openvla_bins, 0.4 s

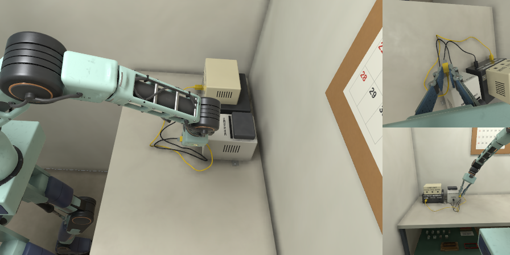R -15 32 952, -17 22 96, 2 -97 22, 17. Base. Camera 1720, 7 -65 -76

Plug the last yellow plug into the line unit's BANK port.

125 113 133 128 129 67 1 128 128 128
